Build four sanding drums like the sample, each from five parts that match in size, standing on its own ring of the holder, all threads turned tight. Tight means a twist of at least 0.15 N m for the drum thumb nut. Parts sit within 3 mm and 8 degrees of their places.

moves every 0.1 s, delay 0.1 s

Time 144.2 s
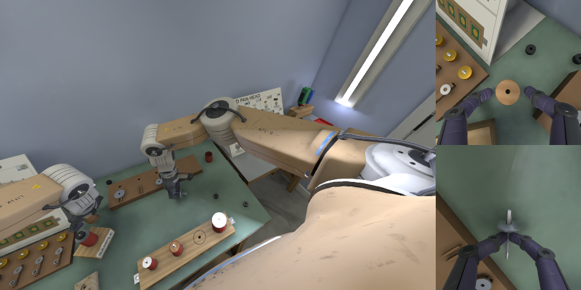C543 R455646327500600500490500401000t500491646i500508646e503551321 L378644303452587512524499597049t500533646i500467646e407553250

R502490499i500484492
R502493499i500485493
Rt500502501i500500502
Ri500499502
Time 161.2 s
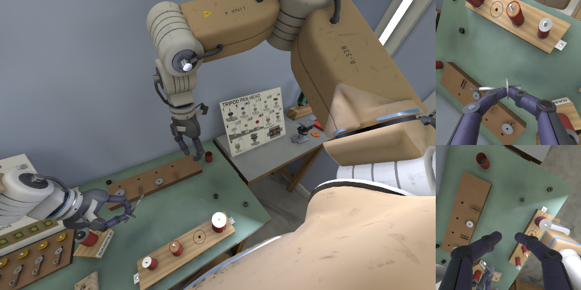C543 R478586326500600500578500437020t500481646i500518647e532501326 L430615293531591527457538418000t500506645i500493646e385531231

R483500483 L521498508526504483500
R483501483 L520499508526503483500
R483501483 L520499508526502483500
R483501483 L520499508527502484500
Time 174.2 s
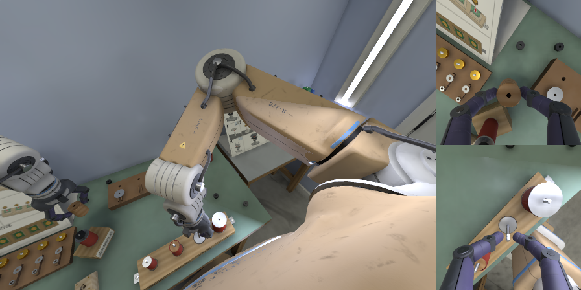C543 R483631285502600502594499466014t500484646i500515646e503528320 L377627303481598509541500591032t500525646i500477646e400538247

R501457504t500491500 L501494498
R502457516502499499500i500504500
R503463528504499498500 L502499498
R503480541506499498500e520481506
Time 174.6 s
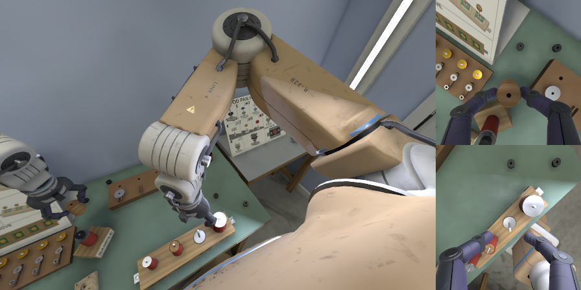C543 R484613290502600505594500466050t500467646i500533646e509515321 L377624303481598508541500591032t500525646i500477646e400536246

R502496551508498497500
R502508554508498497500
R503514554508498497500
R504517554509498498500
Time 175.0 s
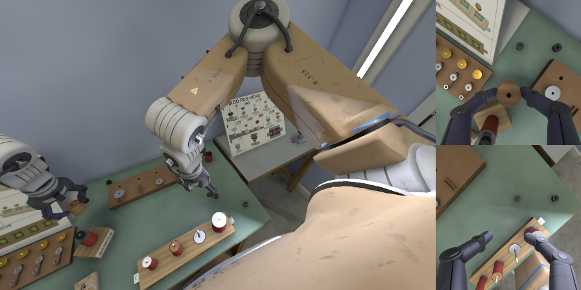C543 R484613312506599515595499469050t500466646i500533646e516511324 L377624303481598508541500591032t500525646i500477646e400537246

R503517554510498498500
R503517553509498498500
R502516553509498498500
R502516554509498498500e501523509
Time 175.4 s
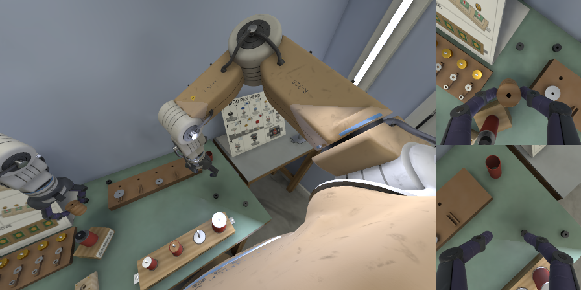C543 R486621336509596527596499471050t500466646i500533646e518518328 L377624303481598508541500591032t500525646i500477646e400537246

R503517554510498499500e504531512
R503517553510498499500e505532511
R503516552509497498500e504531508
R503515548509498499500e502532506
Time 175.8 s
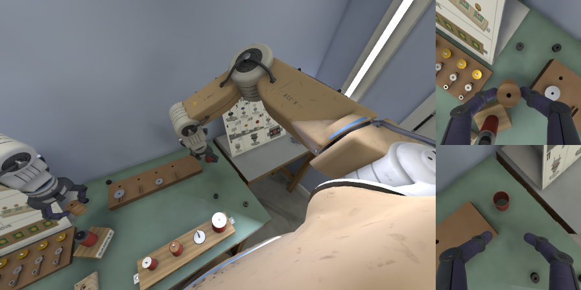C543 R486627357511592538596500473050t500466646i500533646e520529333 L377624303481598508541500591032t500525646i500477646e400536246

R502513541508498499500e501530504
R502509530506498499500e501522502
R502506519505499500500e499514500
R501503508e498509499
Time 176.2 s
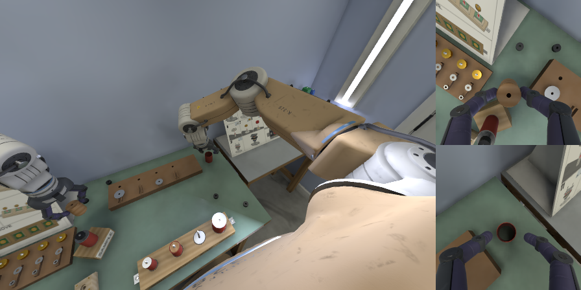C543 R488634377512587547597499476050t500466646i500533646e521540335 L377624302481598508541500591032t500525646i500477646e400536246

hold
hold
hold
hold
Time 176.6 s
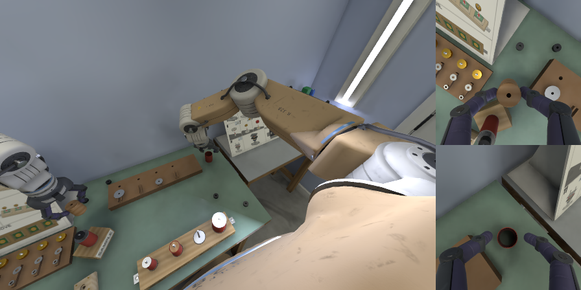C543 R488634378512587549597500476050t500466646i500533646e521541335 L377624302481598508541500591032t500525646i500477646e400536246

hold
hold
R500498498
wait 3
R501505498
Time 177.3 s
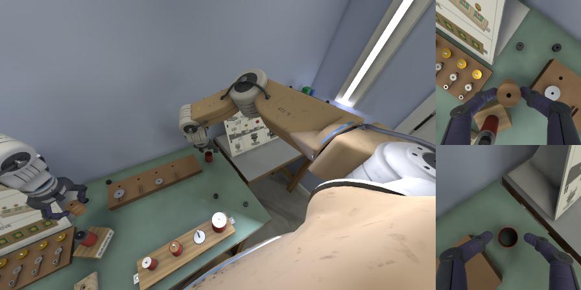C543 R487634378512587549597500476050t500466646i500533646e521541335 L377624302481598508541500591032t500525646i500477646e400536246

R500513498
R500516499
R501515499e499519498
R501511498
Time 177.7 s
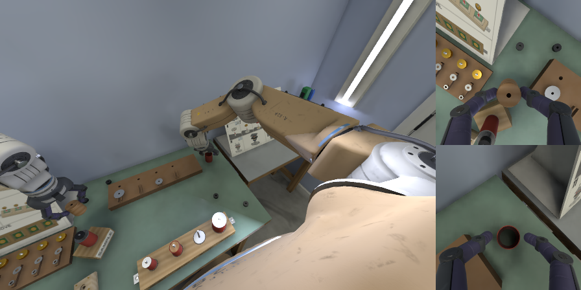C543 R487640378512587549597500476050t500466646i500533646e520545334 L377624302481598508541500591032t500525646i500477646e400536246

R502508498
hold
hold
hold
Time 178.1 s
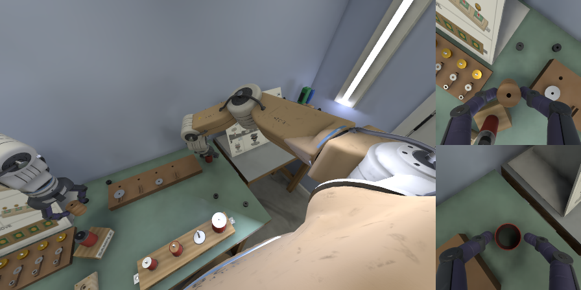C543 R487643378512587549597500476050t500466646i500533646e520549334 L377624302481598508541500591032t500525646i500477646e400537246

hold
Rt500505500i500495500 L510496497501502500500
R500498499 L520495496500504500500
R500498499t500505500i500495500 L531493496500507500500t500490497i500512497
R501499499t500505500i500495500 L540491496500509500500
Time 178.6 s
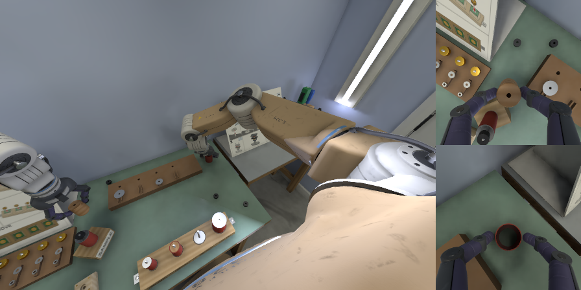C543 R487643378512587549597500476044t500470646i500530647e520549334 L381624302481598509544500590032t500525646i500477646e399535245

Rt500505500i500495500 L548489495500510500500
R501498499t500505500i500495500 L552488495500511500500
Rt500502499i500497499 L553489496500512499500
R501497499t500505498i500492498 L553489496499512499500
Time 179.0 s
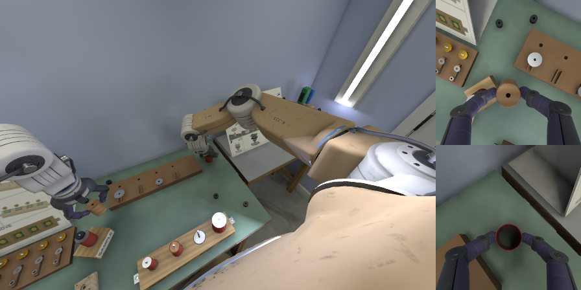C543 R487643378512587549597500476036t500474647i500527647e520549334 L401620301482598513557500582032t500524646i500476647e399530245

R500488498t500508497i500487496 L554489496499512499500e522487511
R499477495500498500500t500509497i500487496 L553489495500512500500e525485511
R497471486500492500500t500509498i500486496 L546490495500510500500
R491468476500486500500 L540491496499509499500
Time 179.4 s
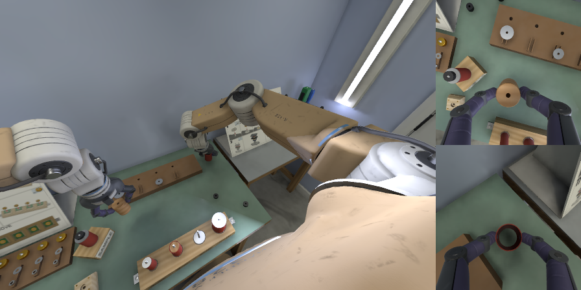C543 R487639378511587549597500477034t500475646i500526646e521546334 L424615300485598515571500571032t500524646i500476647e408524248

R485472463500478500500 L528493497499506499500
R481477453500471500500 L518495497500504499500
R479478449500468499500 L509497498
R478478448499467499500
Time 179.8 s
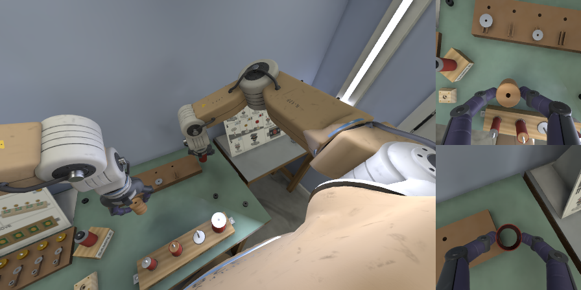C543 R480627363494586550600501510034t500475646i500525646e526535337 L437613299487598516578500563032t500524646i500476647e414522251

R477478446499466499500
R479479448499467500500
R480481453499470500500
R482483458500474500500
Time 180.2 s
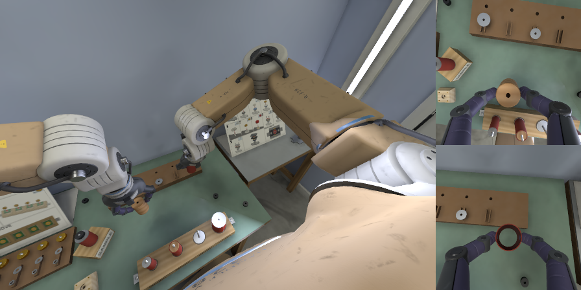C543 R470618341471586541583500556034t500475646i500525646e527528336 L438613299487598516578500563032t500524646i500476647e414522251

R486487468500480500500
R491491479499487500500
R496495489499493500500
R499497495
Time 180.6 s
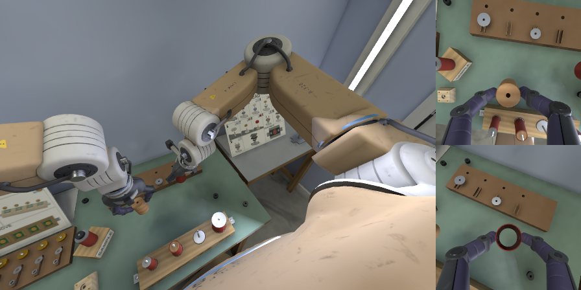C543 R463612328460586531562500578034t500475646i500525646e526524335 L438613299487598516578500563032t500524646i500476647e414522252

hold
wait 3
L499499498
hold
hold
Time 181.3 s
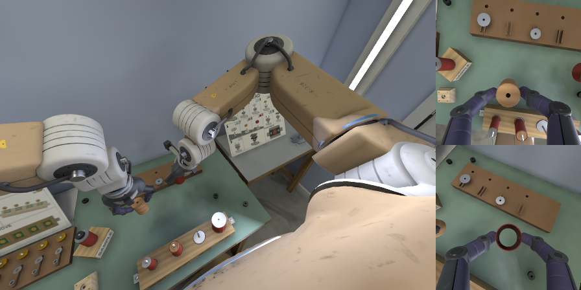C543 R463612327460587530560501580034t500475646i500525646e527524335 L438613299487598516578500563032t500524646i500476647e414522251

hold
B500501498
B499503492
B497506483
L500498498 B496510474
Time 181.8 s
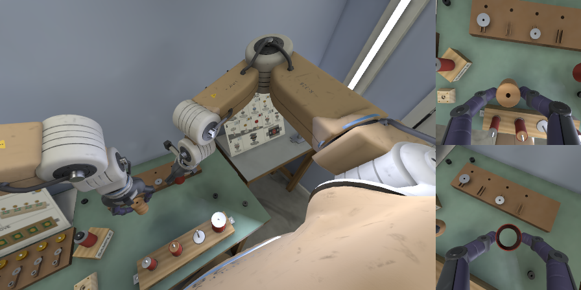C543 R463612327460587530560501580034t500475646i500525646e527524335 L437613299487598516578500563032t500524646i500476647e414522251

B495514465
B493517457
B492519451
B492522444
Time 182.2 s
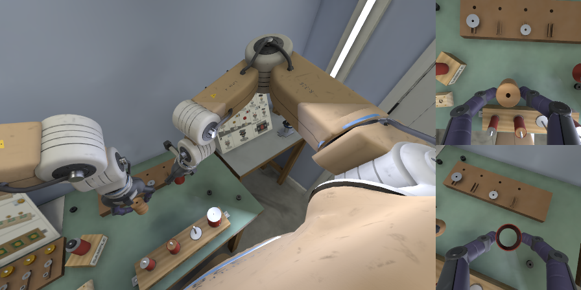C543 R463612326460587530560501580034t500475646i500525646e526524335 L437613299487598516578500563032t500524646i500476647e414522251

B491525436
L499499498 B490527431
B490529428
B489530424
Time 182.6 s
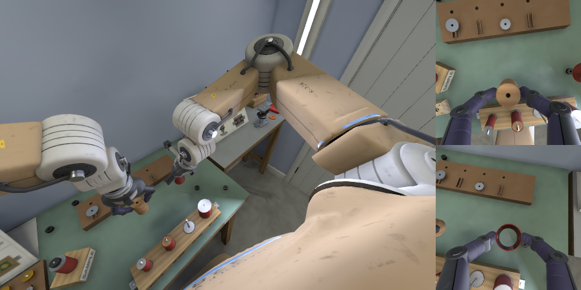C543 R463612326460587530560501580034t500475646i500525646e526524335 L437613299487598516578500563032t500524646i500476647e414522251

B489532420
B489532420
B489531420
R500499499 B489532419
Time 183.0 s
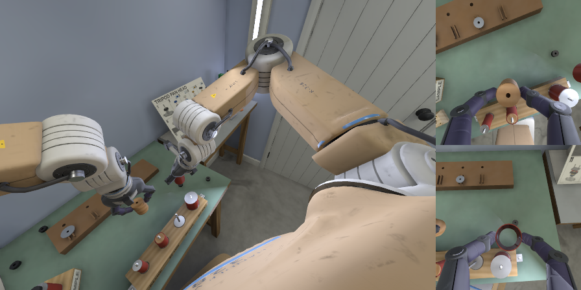C543 R463612327460587530560501580034t500475646i500525646e526524335 L437613299487598516578500563032t500524646i500476647e414522251

B489531422
B489530425
B489529427
B490527432
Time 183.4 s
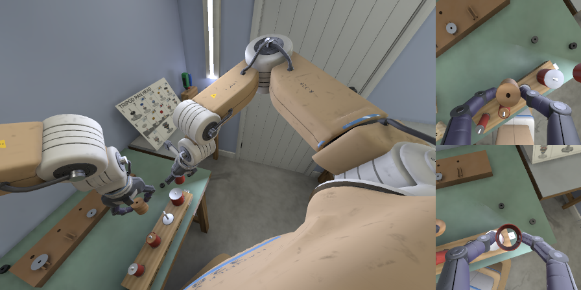C543 R463612327460587530560501580034t500475646i500525646e527524335 L437613299487598516578500563032t500524646i500476647e414522251

B491525437
B492523442
B493519452
B494517458
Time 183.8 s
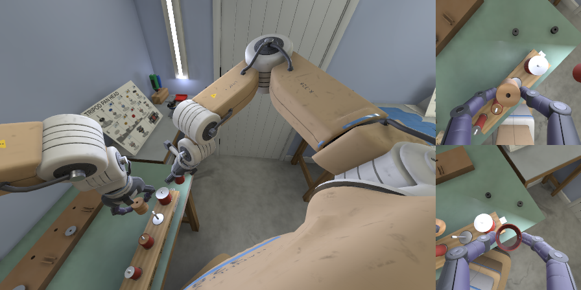C543 R463612327460587530560501580034t500475646i500525646e527525336 L437613299487598516578500563032t500524646i500476647e414522252

B495513466
B496509475
B497507483
hold
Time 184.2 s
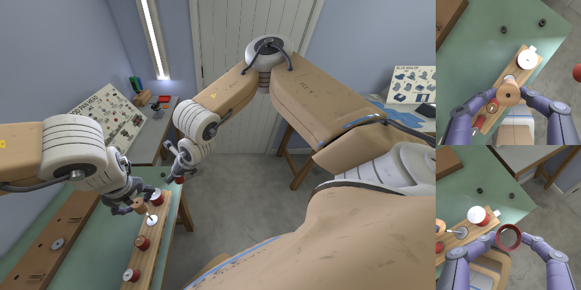C543 R463612327460587530560501580034t500475646i500525646e528524335 L437613299487598516578500563032t500524646i500476647e414522252

hold
hold
hold
hold
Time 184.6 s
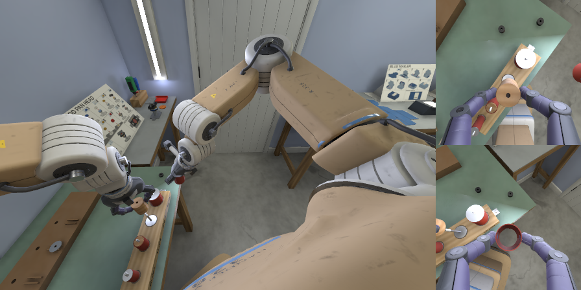C543 R463612327460587530560501580034t500475646i500525646e527524335 L437613299487598516578500563032t500524646i500476647e414522251

L500504497
L500510496500500501500
L501512497
L501510498500499501500
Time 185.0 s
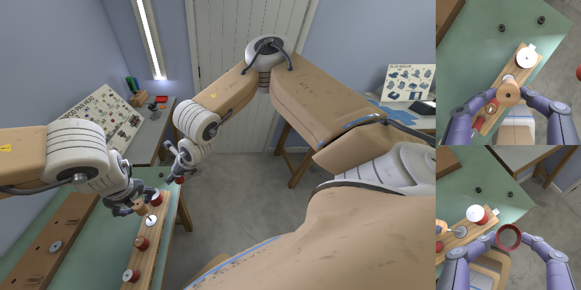C543 R463612327460587530560501580034t500475646i500525646e527524335 L437615298487598516578500563032t500524646i500476647e414524252

L500507498500494501500
L500507498500489500500
L500513498500489500500
L500520499500490500500
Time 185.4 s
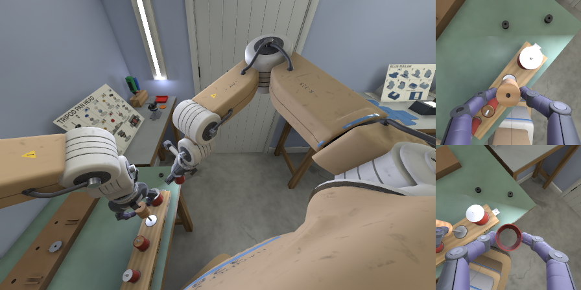C543 R463612327460587530560501580034t500475646i500525646e527524335 L438620298485598514572501569032t500524646i500476647e416527253

L500522499500490500500
L500521498501491500500
L501516498501491500500
L501510499501491500500
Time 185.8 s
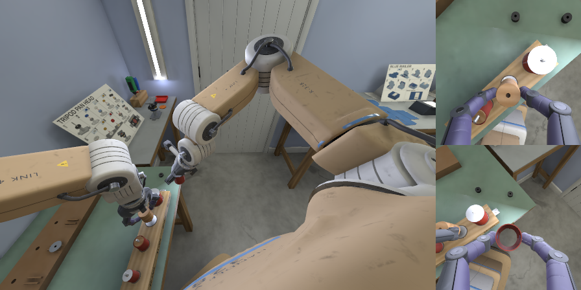C543 R463612327460587530560501580034t500475646i500525646e527524335 L437629298483598512561502579032t500524646i500476647e419535255

L500507498500491500500
L500507498500491500500
L500507499500493500500
L500506499500495500500
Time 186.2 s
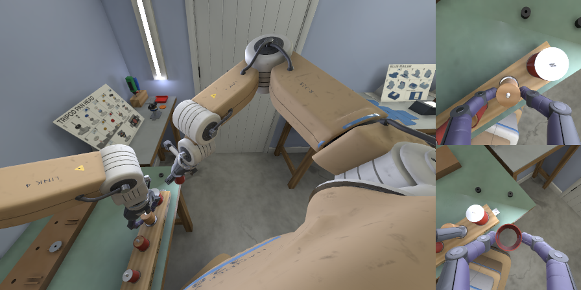C543 R463612327460587530560501580034t500475646i500525646e527524335 L438633298481598509551501586032t500524646i500476647e421539257

L500503498
hold
hold
L500499498500499500500t500496499i500507498
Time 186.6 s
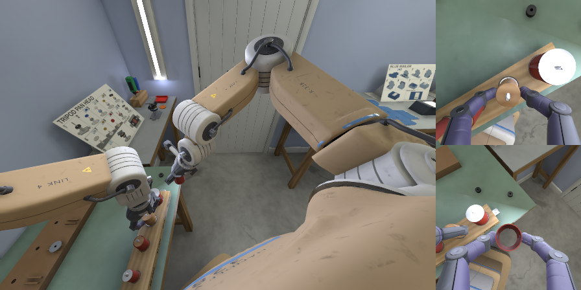C543 R463612327460587530560501580034t500475646i500525646e527524335 L438636298481598508545502589031t500524646i500476647e422541257

Lt500501500i500501500
L500498498t500502500i500498500
L500496498t500504500i500496500
L500489499501501500500t500508500i500491500
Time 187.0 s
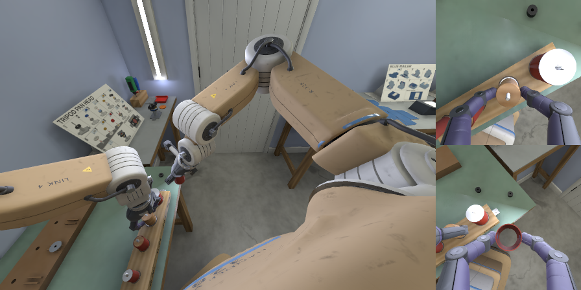C543 R463612327460587530560501580034t500475646i500525646e527524335 L438635298481598508545502589034t500526646i500475647e422541257

L499479499t500508500
L495467497500498500500t500505500i500495500e497474497
L488460495499494499500t500501500e494466494
L472471491499487498500e483471489
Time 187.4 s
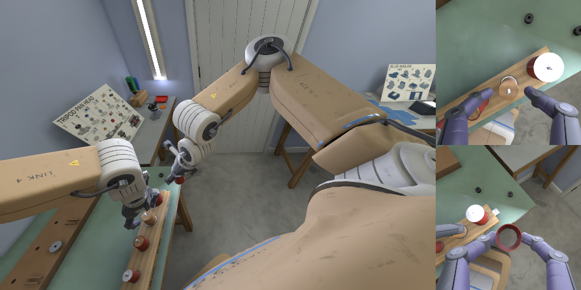C543 R463612327460587530560501580034t500475646i500525646e527524335 L437629298481598509545501589049t500533646i500468647e420534256

L456485487499480496500e470485485
L448500484499477495500
L445509483499476495500
L447513484499476496500
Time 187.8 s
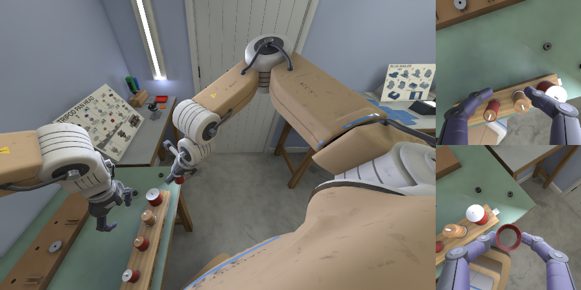C543 R463612327460587530560501580034t500475646i500525646e526524335 L420620294484599503519500598050t500533646i500467647e408526250

L448513484500476496500
L448512484501476496500
L447512483501476496500
L446514482502475496500
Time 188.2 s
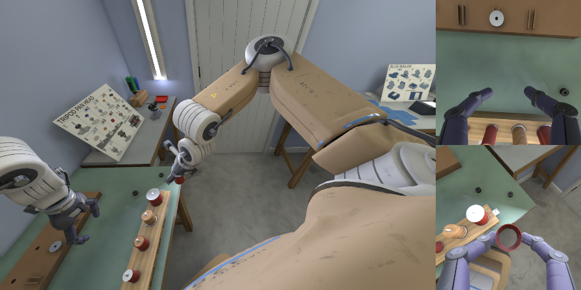C543 R463612327460587530560501580034t500475646i500525646e527524335 L397626287491600498483501599049t500533646i500467647e394532241

L448513484503476497500
L454511485502479498500
L462509487502482498500
L472506491502487499500
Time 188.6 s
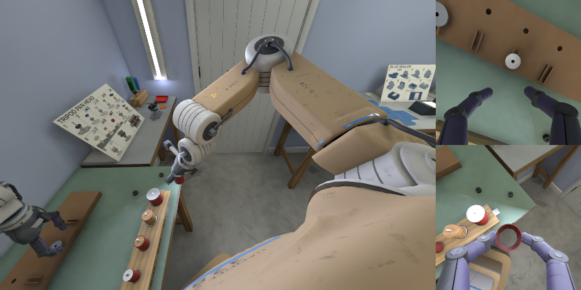C543 R463612327460587530560501580034t500475646i500525646e527524335 L375632281498600498449501586049t500533646i500467647e386539234

L482503493501491499500
L492501496501495500500
L499499498
hold
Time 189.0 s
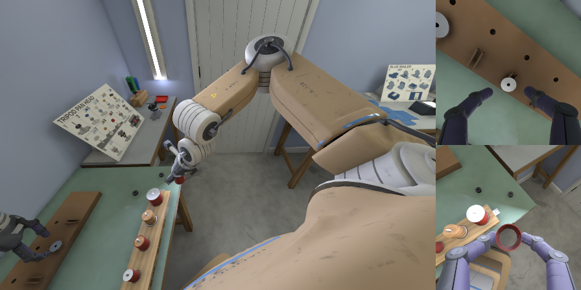C543 R463612327460587530560501580034t500475646i500525646e527524335 L365635278500600500437500577049t500533646i500467647e384542232

L502498499
hold
hold
L503498499
L504498499
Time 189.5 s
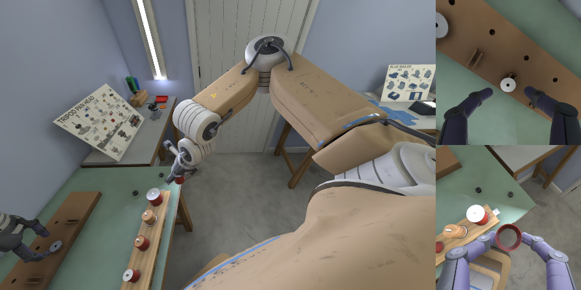C543 R463612327460587530560501580034t500475646i500525646e527524335 L365635278500600500437500577049t500533646i500467647e384542231

hold
hold
L501499499
hold
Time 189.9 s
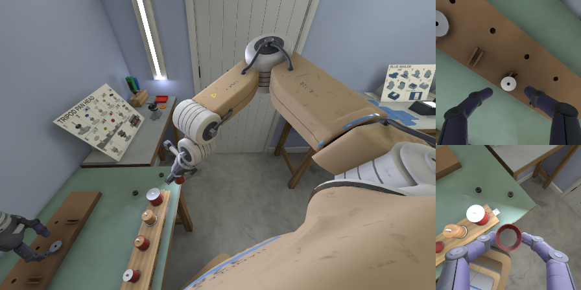C543 R463612327460587530560501580034t500475646i500525646e527524335 L366635278500600500437500577049t500533646i500467647e384541231

L502502499t500496500i500505499
L503508499
L502514500t500499500i500501500
L502516500t500496499i500506499
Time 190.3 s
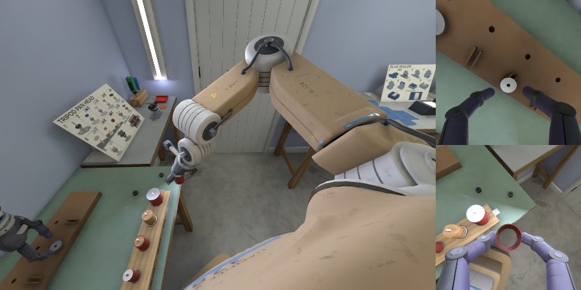C543 R463612327460587530560501580034t500475646i500525646e527524335 L366638279500600500437500577043t500530646i500471646e385543232

L502514499t500498500i500501500
L502510499t500497500i500504500
L502506499t500500501i500499501
hold
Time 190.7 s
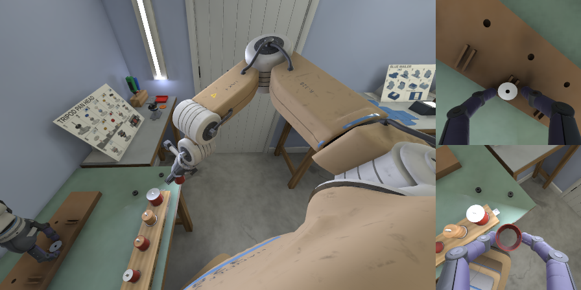C543 R463612327460587530560501580034t500475646i500525646e527524335 L366643279500600500437500578038t500528646i500473646e386548234

hold
L501501498
Lt500501500i500498501
Lt500495500i500504500
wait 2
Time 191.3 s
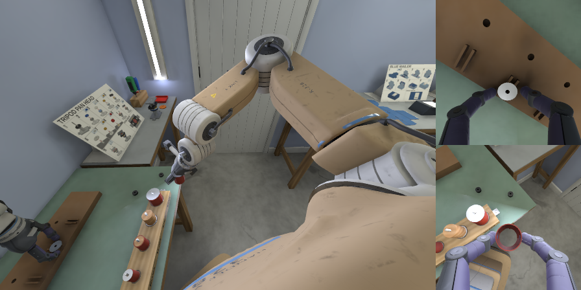C543 R463612327460587530560501580034t500475646i500525646e527524335 L366644279500600500437500577037t500527646i500473646e386548234

Lt500495500i500504500
Lt500495500i500504500
Lt500495500
Lt500495500i500499500
Lt500495500
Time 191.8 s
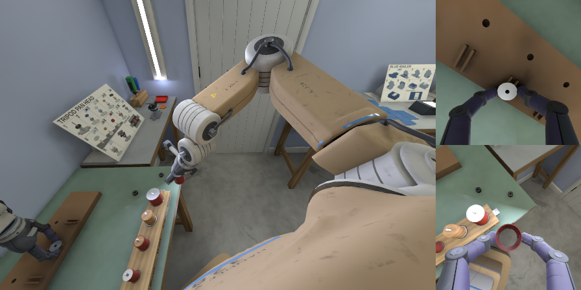C543 R463612327460587530560501580034t500475646i500525646e527524335 L365644279500600501437499577029t500522646i500475646e386548234

Lt500494499
Lt500494499
Lt500499499
Lt500497499i500505499
Lt500494498i500510498
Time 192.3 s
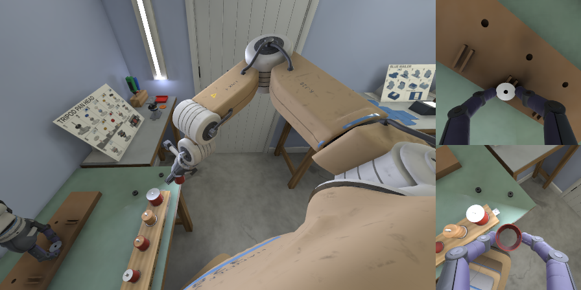C543 R463612327460587530560501580034t500475646i500525646e527524335 L365644279499600501437499577028t500518646i500474646e386548234

Lt500491497i500513497
L503496497t500491497
L504485497t500491497
L510475498
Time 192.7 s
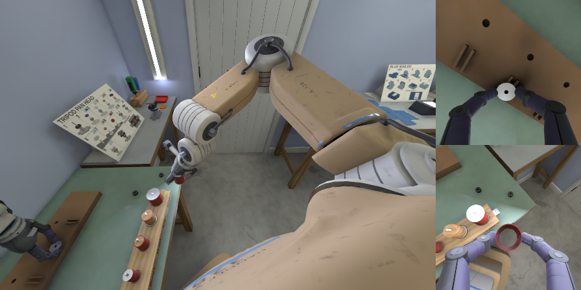C543 R463612327460587530560501580034t500475646i500525646e527524335 L366644279500600500437499578025t500518646i500476646e386548234

L524471499
L539474500
L551481501
L559486501
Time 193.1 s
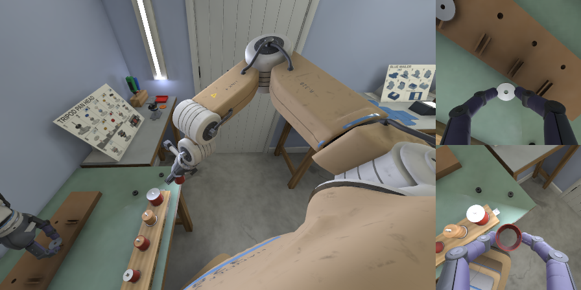C543 R463612327460587530560501580034t500475646i500525646e527524335 L375633279499600501437499578025t500517646i500476646e383540230

L563486502e511490513
L563486502e517486519
L562487501e520485521
L564487501e525487524
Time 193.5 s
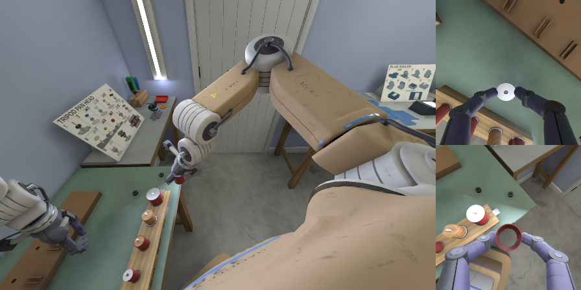C543 R463612327460587530560501580034t500475646i500525646e527524335 L401627280499600501437499578024t500517646i500476646e386535234

L562487501e527491524
L560488502e531488524
L555492501e533491523
L545498501e526498518
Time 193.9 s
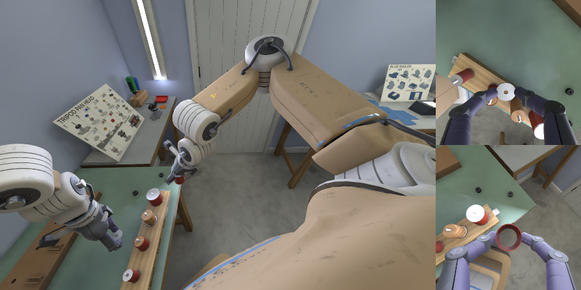C543 R463612327460587530560501580034t500475646i500525646e527524335 L428622281499600500437499577024t500517646i500476646e398529244

L527507500
L512511499
hold
L501501498
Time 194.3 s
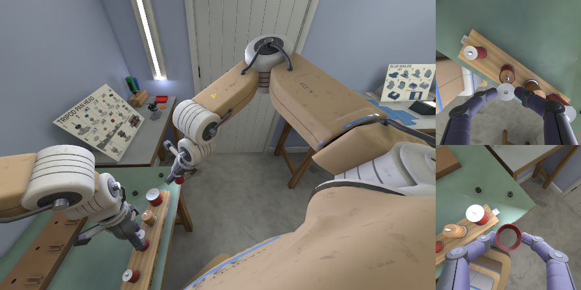C543 R463612327460587530560501580034t500475646i500525646e526524335 L441625282499600500437500577024t500517646i500476646e406530249

hold
hold
L500498499
hold
L498498499
